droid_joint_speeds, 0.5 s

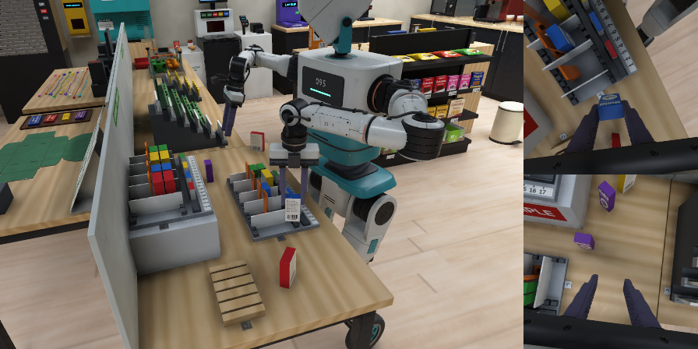R joints 103 89 -95 142 -97 89 -114, 335 -341 162, 25 -6 -97, -24 -97 0, 50. L joints 94 49 -91 119 93 -91 -56, 393 190 142, 1 0 -100, -82 58 -1, 43. Torso joints 397. Base. Camera 912 887 706, -45 -75 -49, -85 53 -3

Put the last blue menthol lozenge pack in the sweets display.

[0.00, 0.00, 0.00, 0.00, 0.00, 0.00, 0.00, 0.61, 0.08, -0.51, 0.14, 0.07, 0.17, -0.09, -0.87, 0.69, 0.001, 0.000, 0.000, 0.000]
